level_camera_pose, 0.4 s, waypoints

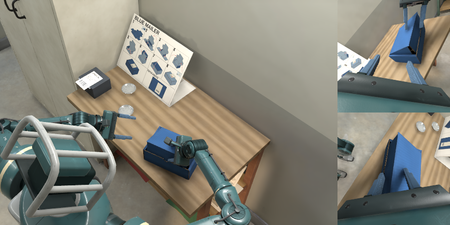R 14 1222 818, -41 80 44, 12 -43 89, 52. L -158 1177 911, 89 43 18, -20 70 -69, 73. Base. Camera 1340, 0 76 65, 100 0 0
R503805455459580544512457589052 L461794478589543518480570431073 B500500500

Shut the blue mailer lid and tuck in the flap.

R503810451450582528513475596080 L459794479587549511462578451030
